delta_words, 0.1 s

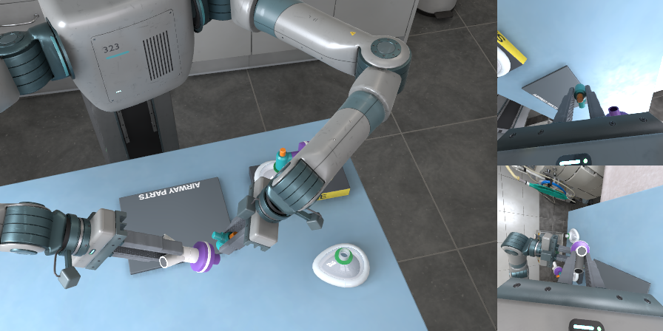R -143 941 468, 81 58 13, -57 82 -9, 21. L -45 1044 544, -49 87 4, -9 0 -100, 26. Camera 1145, 0 82 58, 100 0 0

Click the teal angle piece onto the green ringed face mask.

R right 26 down 10 away 30 tipaway 0 close 21 L right 40 up 2 near 21 ccw 12 tipleft 5 close 26
